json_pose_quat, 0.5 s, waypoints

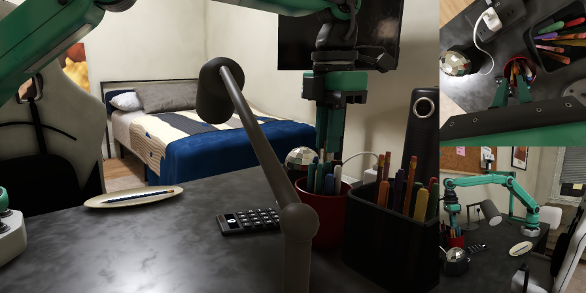R 553 -267 170, 0 0 -100, -27 -96 0, 19. Camera 133 -602 300, 50 83 -25, 85 -52 -2
{"arm": {"position": [0.553, -0.267, 0.170], "rotation": [0.000, -0.991, 0.136, 0.000], "gripper": 0.019}}

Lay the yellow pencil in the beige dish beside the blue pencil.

{"arm": {"position": [0.553, -0.267, 0.168], "gripper": 0.007}}
